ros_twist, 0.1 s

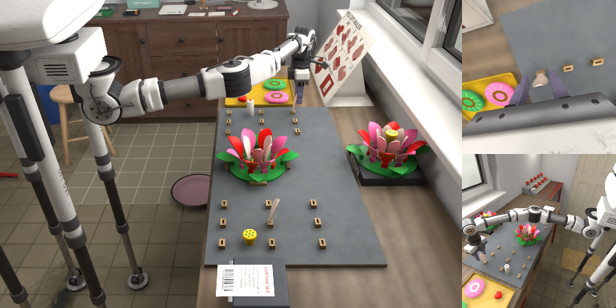R 820 348 81, 0 0 -100, 0 -100 0, 41. Base. Camera 628 -945 733, -4 82 -57, 100 3 -3

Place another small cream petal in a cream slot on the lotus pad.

twist: {linear: {x: 0.000, y: 0.000, z: 0.000}, angular: {x: 0.00, y: 0.00, z: 0.00}}
gripper: {position: 0.022}
cmd_vel: {linear: {x: 0.000, y: 0.000}, angular: {z: 0.00}}
